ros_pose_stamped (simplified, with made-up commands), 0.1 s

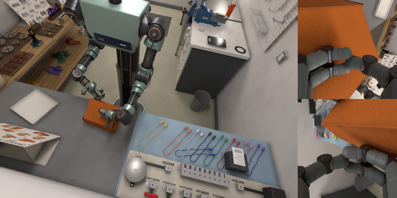R 303 -27 1006, 20 87 -45, 8 -47 -88, 0, tips 0 -7 129, 12 2 130, -12 3 130. L 414 16 993, -18 -78 -60, 5 -62 78, 0, tips 0 6 129, 12 -3 130, -12 -2 130. Base. Camera 810 367 1914, -56 -8 -83, -29 95 10
right_pose: {position: {x: 0.3027, y: -0.0273, z: 1.0063}, orientation: {x: -0.851, y: 0.016, z: -0.109, w: 0.513}}
right_gripper: {position: 0.0000}
right_thumb: {thumb_x: 0.0000, thumb_y: -0.0065, thumb_z: 0.1285}
right_index: {index_x: 0.0115, index_y: 0.0022, index_z: 0.1299}
right_middle: {middle_x: -0.0115, middle_y: 0.0026, middle_z: 0.1300}
left_pose: {position: {x: 0.4143, y: 0.0163, z: 0.9929}, orientation: {x: 0.895, y: -0.015, z: -0.092, w: 0.436}}
left_gripper: {position: 0.0000}
left_thumb: {thumb_x: 0.0000, thumb_y: 0.0062, thumb_z: 0.1287}
left_index: {index_x: 0.0115, index_y: -0.0029, index_z: 0.1299}
left_middle: {middle_x: -0.0115, middle_y: -0.0024, middle_z: 0.1301}
base: {forward: 0.0000, left: 0.0000, turn_left: 0.000}

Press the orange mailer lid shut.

right_pose: {position: {x: 0.3044, y: -0.0277, z: 0.9863}, orientation: {x: -0.851, y: 0.016, z: -0.109, w: 0.513}}
right_thumb: {thumb_x: 0.0000, thumb_y: -0.0059, thumb_z: 0.1284}
right_index: {index_x: 0.0115, index_y: 0.0019, index_z: 0.1296}
right_middle: {middle_x: -0.0115, middle_y: 0.0020, middle_z: 0.1297}
left_pose: {position: {x: 0.4098, y: 0.0163, z: 0.9875}, orientation: {x: 0.895, y: -0.014, z: -0.092, w: 0.437}}
left_gripper: {position: 0.0003}
left_thumb: {thumb_x: 0.0000, thumb_y: 0.0060, thumb_z: 0.1289}
left_index: {index_x: 0.0115, index_y: -0.0024, index_z: 0.1296}
left_middle: {middle_x: -0.0115, middle_y: -0.0027, middle_z: 0.1299}
base: {forward: 0.0000, left: -0.0001, turn_left: 0.000}
